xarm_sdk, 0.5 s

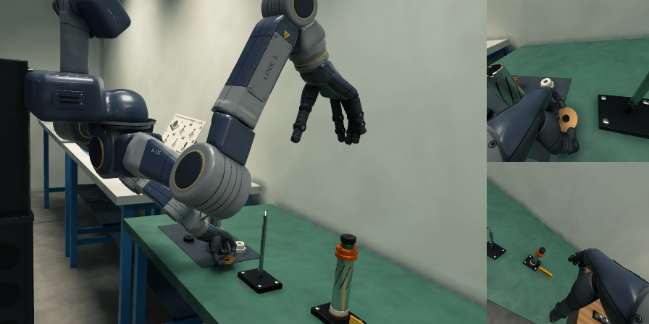R 374 -460 463, 0 0 -100, 100 0 0, 96, tips 15 -12 123, 21 106 124, 4 106 125, -13 107 122, -28 104 102. L 468 -23 13, 23 -40 -88, -87 -50 0, 25, tips 16 -19 109, 17 -73 107, 6 -45 63, -10 -42 56, -22 -41 51. Base. Camera -160 -1034 549, 53 83 -19, 85 -53 8
right.set_servo_cartesian([374.3, -459.8, 462.6, -179.9, -0.1, 90.0])
right.set_gripper_position(850)
right.move_thumb(15.0, -11.9, 123.1)
right.move_index(21.1, 105.6, 124.2)
right.move_middle(4.0, 106.2, 125.3)
right.move_ring(-12.5, 106.7, 121.6)
right.move_little(-28.1, 104.3, 102.2)
left.set_servo_cartesian([468.3, -23.0, 12.9, -179.9, -27.8, -60.1])
left.set_gripper_position(220)
left.move_thumb(16.1, -18.9, 108.5)
left.move_index(16.6, -72.8, 106.6)
left.move_middle(6.3, -44.7, 63.0)
left.move_ring(-9.7, -41.9, 56.3)
left.move_little(-21.9, -41.5, 50.8)
base.move(0.0, 0.0, 0.0)

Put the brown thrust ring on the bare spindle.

right.set_servo_cartesian([373.9, -459.8, 462.6, -179.9, -0.1, 90.0])
left.set_servo_cartesian([469.3, -24.4, 32.4, -179.8, -27.8, -60.2])
left.set_gripper_position(89)
left.move_thumb(18.2, -40.9, 98.9)
left.move_index(20.1, -53.9, 98.7)
left.move_ring(-9.8, -41.9, 56.2)
left.move_little(-21.5, -41.5, 50.6)
